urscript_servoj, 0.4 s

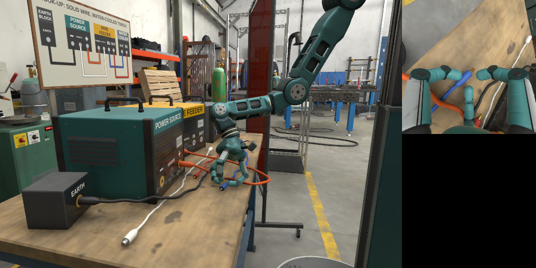R joints -31 21 61 29 -103 -8, 376 329 19, 2 62 -79, 87 38 32, 31, tips 0 -24 136, 21 12 136, -21 12 136. Torso joints 765. Base. Camera 116 1028 344, 42 -88 -22, -90 -43 -1
servoj([-0.5452, 0.3741, 1.0587, 0.5119, -1.8026, -0.1397])
rq_move(201)
set_thumb([0.000, -0.024, 0.136])
set_index([0.021, 0.012, 0.136])
set_middle([-0.021, 0.012, 0.136])
set_torso([0.765])
set_base([0.000, 0.000, 0.0000])

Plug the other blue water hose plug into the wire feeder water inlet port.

servoj([-0.5458, 0.4089, 0.9320, 0.5120, -1.7305, -0.1712])
rq_move(207)
set_thumb([0.000, -0.020, 0.136])
set_index([0.019, 0.011, 0.136])
set_middle([-0.019, 0.011, 0.137])
set_base([0.000, 0.000, 0.0001])
